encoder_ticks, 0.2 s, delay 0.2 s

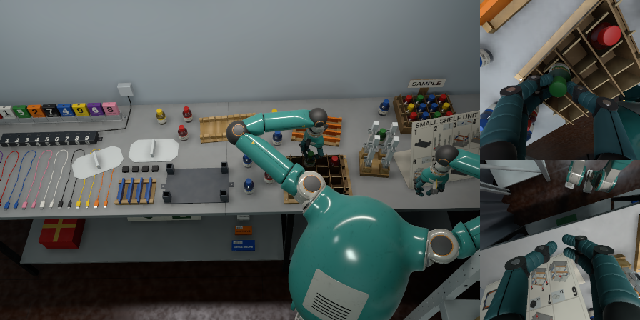R joints 145 76 -86 134 120 -85 -20, 344 -142 153, -1 -1 -100, -27 96 -1, 8, tips 0 -13 145, 12 11 146, -12 12 146. L joints 125 113 -78 140 -66 92 -50, 324 314 119, -2 1 -100, -27 -96 0, 17, tips 0 17 145, 12 -18 146, -12 -16 147. Torso joints 348. Base. Camera -657 7 1551, 47 32 -82, 50 -87 -5
3698,2917,1070,3572,3414,1083,1826,8,0,-13,145,12,11,146,-12,12,146,3476,3333,1164,3645,1297,3090,1478,17,0,17,145,12,-18,146,-12,-16,147,348,0,0,2048

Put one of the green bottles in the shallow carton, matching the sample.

3698,2917,1070,3572,3414,1083,1826,8,0,-12,145,12,11,146,-12,12,146,3425,3337,1136,3670,1238,3031,1480,2,0,6,142,12,-10,143,-12,-7,144,348,0,0,2048
